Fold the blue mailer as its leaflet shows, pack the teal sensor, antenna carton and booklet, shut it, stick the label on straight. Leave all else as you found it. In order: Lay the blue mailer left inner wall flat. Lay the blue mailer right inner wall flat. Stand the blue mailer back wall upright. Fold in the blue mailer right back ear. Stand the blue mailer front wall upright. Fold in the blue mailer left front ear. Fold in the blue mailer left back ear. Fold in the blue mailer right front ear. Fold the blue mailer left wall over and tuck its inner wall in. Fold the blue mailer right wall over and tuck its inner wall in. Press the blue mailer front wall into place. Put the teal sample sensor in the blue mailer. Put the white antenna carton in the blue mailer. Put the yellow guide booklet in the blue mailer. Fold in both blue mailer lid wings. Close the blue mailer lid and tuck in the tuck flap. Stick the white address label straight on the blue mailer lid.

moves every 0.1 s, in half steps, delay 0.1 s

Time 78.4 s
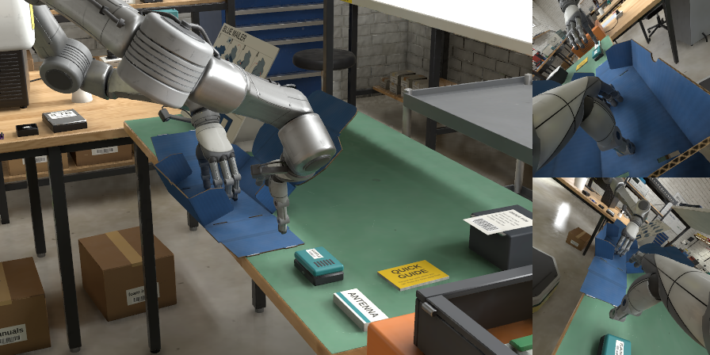C520 R503654612496598517476482595104t508485629i525645611m506645614r487647608e464561527 L468671690500600499455501589084t511499634i525397635m507399635r489396631e380610741

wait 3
Rt500499498
hold
R499508509502512512500
R500522517506526528500
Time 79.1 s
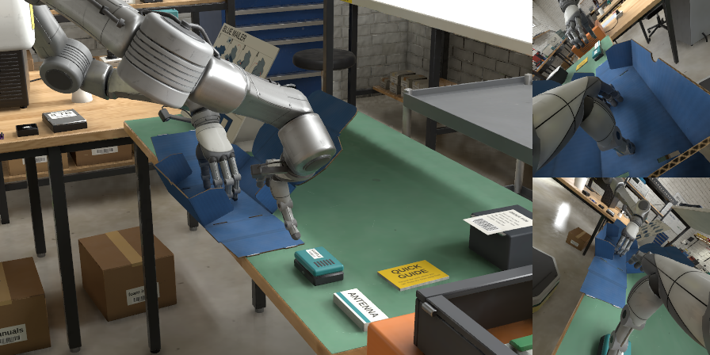C520 R503654612496598517476483595104t506461615i525643612m506643612r489643608e464561527 L468671690500600499455501589084t511499634i525397635m507399635r489396631e380610741

R498530522508534540500
R495530527509538541500
R495526532509540541500
R495522532509540541500e496536525
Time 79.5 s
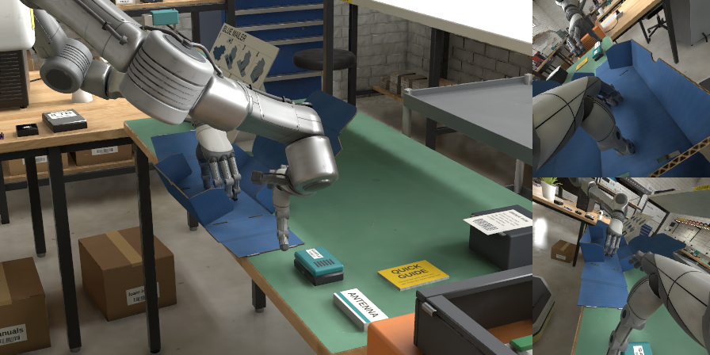C520 R502659616477594525502475597104t506461615i525643612m506643612r489643608e464569531 L469671690500600499455501589084t511499634i525397635m507399635r489396631e380610741

R496518534510540543500e499532526
R497516537508540544500e496534525
R498512541508540544500e494534524
R501508542510540543500e489536521
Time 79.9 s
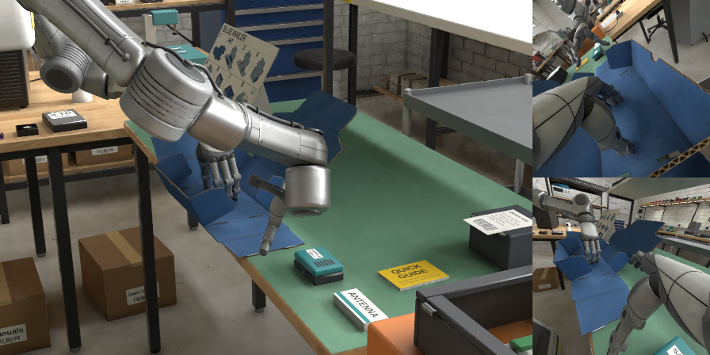C520 R500663625456579542542477588104t506461615i525643612m506643612r489643608e462578537 L468671690500600499455501589084t511499634i525397635m507399635r489396631e380610741

R502508544510540543500e482540520
R504506545510540543500e480542520
R511502547509540541500e480538520
R513502546508538540500e482534522
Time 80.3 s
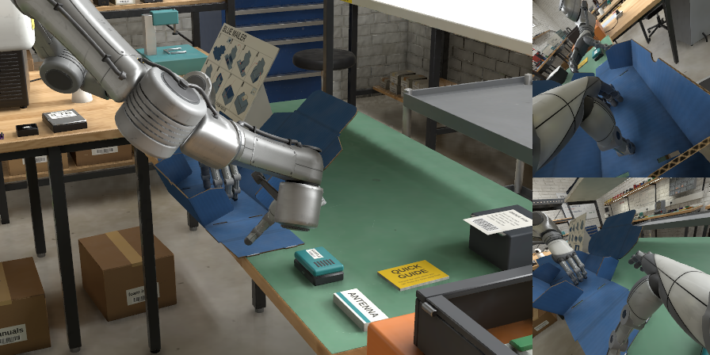C520 R501664634448560561570490570104t506461615i525643612m506643612r489643608e459586541 L468671690500600499455501589084t511498634i525397635m507399635r489396631e380610741

R514500542507532531500e486530520
R512500532505524524500e491520516
R507500519503514514500
hold
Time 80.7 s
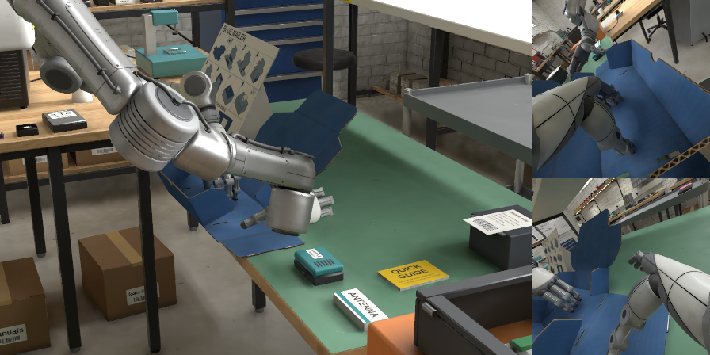C520 R504664642450547573583503555104t506461615i525643612m506643612r489643608e457589544 L468671690500600499455501589084t511498634i525397635m507399635r489396631e380610741

R499498503500502500500
hold
hold
R488508524501498497500
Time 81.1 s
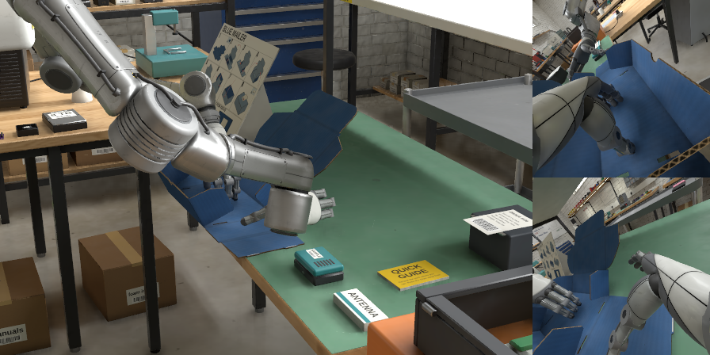C520 R504664643451545574585505553104t506461615i525643612m506643612r489643608e456590544 L468671690500600499455501589084t511499634i525397635m507399635r489396631e380610741

R476518545502496493500
R469520559503494490500
R470518558503494490500
R471514560504492492500e501522542
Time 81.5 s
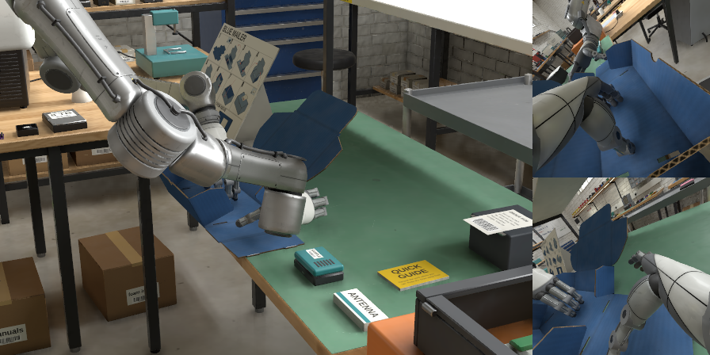C520 R500667652451546574583500556104t506461615i525643612m506643612r489643608e455596551 L468671690500600499455501589084t511498634i525397635m507399635r489396631e380610741

R470512558502490493500
R474506544502490495500
R476504526500490496500
R470502505
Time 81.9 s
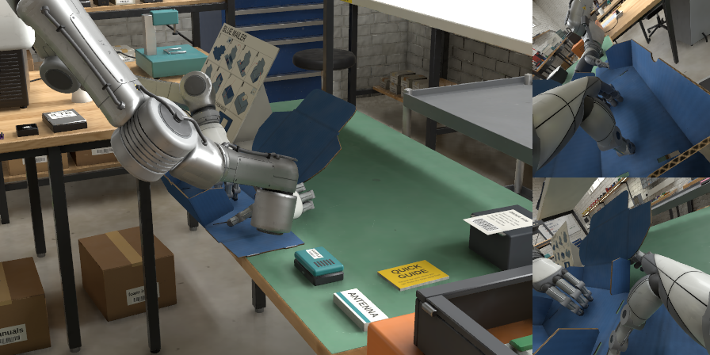C520 R494669662448547571579495561104t506461615i525643612m506643612r489643608e455598557 L468671691500600499455501589084t511498634i525397635m507399635r489396631e381610741

R462500491i500499500
R454500481499500498500
R454500481502500499500
R456502486510504503500
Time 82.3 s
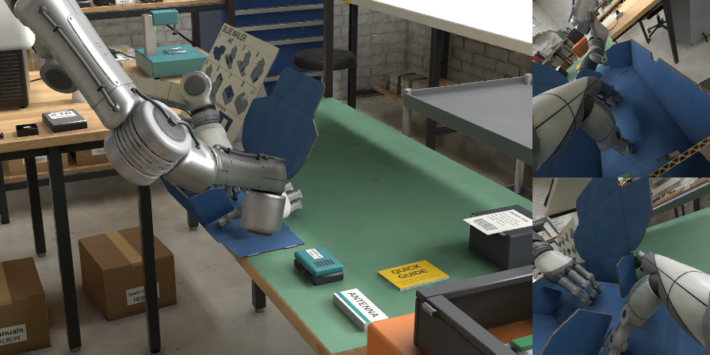C520 R488670660447548570578495562104t506461615i525643611m506643612r489643608e452598552 L468671691500600499455501589084t511498634i525397635m507399635r489396631e380610741

R462502495518508508500
R471500502521510511500i500498502e446540510
R484500508522512513500
R489498511522514513500i500496504
